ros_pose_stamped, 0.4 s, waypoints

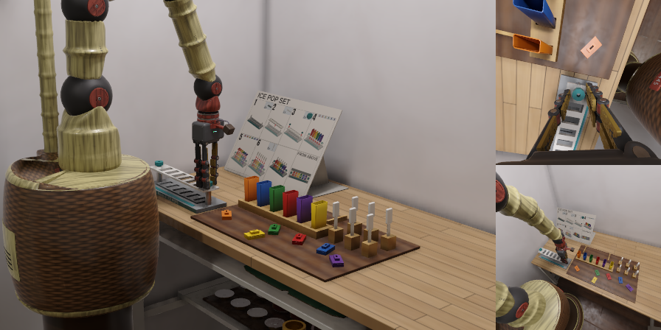R 404 114 93, -1 0 -100, -88 -47 1, 34. Base. Camera -406 -1923 767, 40 87 -28, 91 -42 0
pose: {position: {x: 0.4041, y: 0.1137, z: 0.0928}, orientation: {x: 0.858, y: -0.514, z: -0.006, w: 0.002}}
gripper: {position: 0.0343}
base: {forward: 0.0000, left: 0.0000, turn_left: 0.000}

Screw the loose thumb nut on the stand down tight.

pose: {position: {x: 0.4036, y: 0.1140, z: 0.0933}, orientation: {x: 0.992, y: -0.130, z: -0.005, w: 0.001}}
